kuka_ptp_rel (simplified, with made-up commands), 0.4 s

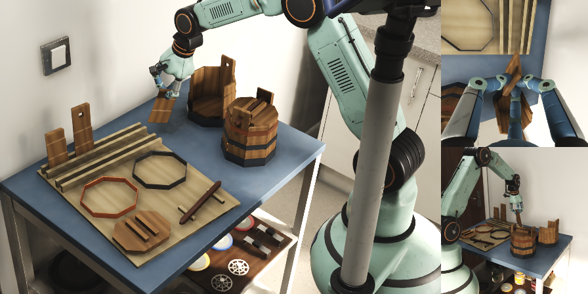R joints -1 30 88 2 39 32, 619 14 188, 31 3 -95, 80 -54 24, 4, tips 0 -14 146, 5 6 143, -6 6 143. Torso joints 303. Base. Camera -325 1044 1079, 47 -64 -61, -77 -63 7

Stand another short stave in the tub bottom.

PTP_REL {A1 8.27, A2 5.58, A3 -9.73, A4 0.77, A5 13.67, A6 -0.76}
GRIP(0.0)
